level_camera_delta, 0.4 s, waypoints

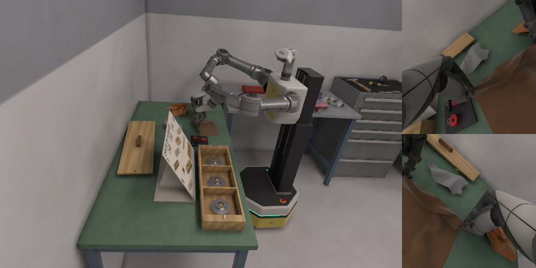R 21 782 1668, 0 100 0, -97 0 -24, 0, tips 17 42 135, 18 56 136, 7 49 68, -11 47 60. L 46 783 1474, 0 100 0, 100 0 6, 0, tips 18 -44 133, 18 -58 134, 7 -48 68, -11 -47 60. Base. Camera 866, 4 51 86, 100 -7 0

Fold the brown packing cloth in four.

R523503503500502499501t504533485i505469484m500499501r500500500 L524502502499502499500t502477489i504521490m500500500r500500500 B500500500
